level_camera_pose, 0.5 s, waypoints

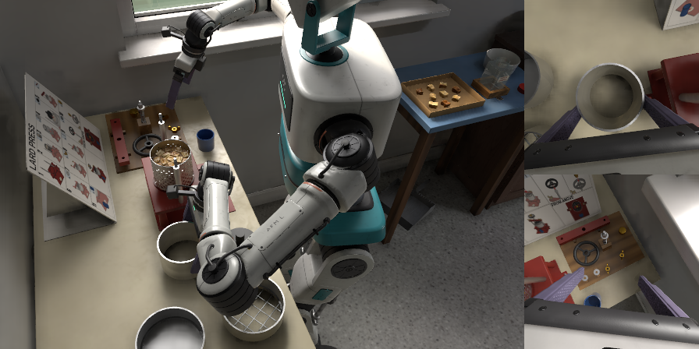R -233 834 1153, -33 94 9, 25 0 97, 128. L -149 958 651, -28 96 -9, -30 0 95, 126. Base. Camera 997, 3 72 69, 100 -4 0
R442709538467594509525500597128 L463740413472596491470500595126 B500500500

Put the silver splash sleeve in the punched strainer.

L461691417472596490468500595100
